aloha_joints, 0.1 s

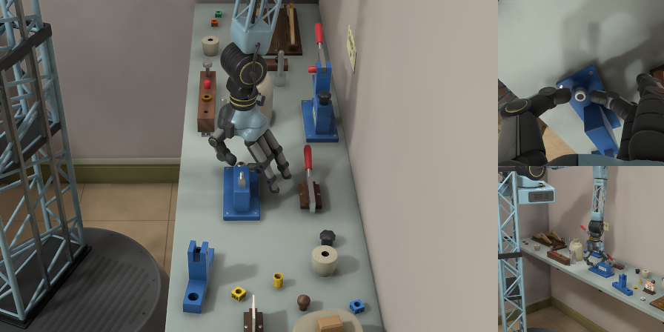R joints -21 79 -6 112 -27 -12 54, 496 106 37, -1 -1 -100, 99 -14 -1, 28, tips 0 -28 157, 30 104 172, 0 24 160, -30 104 172. Torso joints 861. Base. Camera 1033 -1218 1136, -29 74 -61, 93 37 1
[-0.362, 1.384, -0.108, 1.960, -0.479, -0.214, 0.947, 0.19, 0.000, -0.028, 0.157, 0.030, 0.104, 0.172, 0.000, 0.024, 0.160, -0.030, 0.104, 0.172, 0.861, 0.000, 0.000, 0.000]

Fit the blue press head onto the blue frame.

[-0.370, 1.332, -0.117, 2.003, -0.479, -0.200, 0.936, 0.29, 0.000, -0.035, 0.158, 0.030, 0.120, 0.161, 0.000, 0.033, 0.160, -0.030, 0.120, 0.161, 0.861, 0.000, 0.000, 0.000]
